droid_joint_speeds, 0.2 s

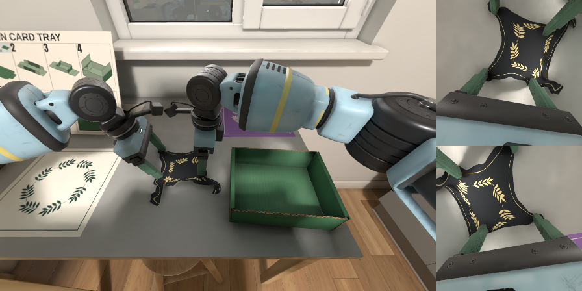R joints 126 7 -88 78 92 -85 -19, 548 43 794, 0 13 -99, 100 1 0, 97. L joints 120 48 -81 106 96 -76 -26, 532 164 795, 5 -35 -94, -99 -13 0, 88. Torso joints 252. Base. Head 0 46. Camera 238 -1 1154, 70 0 -71, 0 -100 0

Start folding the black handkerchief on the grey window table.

[0.01, 0.00, 0.01, 0.00, 0.00, -0.01, 0.00, 0.11, 0.01, 0.05, 0.01, -0.07, 0.03, -0.11, -0.19, 0.20, 0.000, 0.000, 0.000, 0.00, 0.00, 0.00]
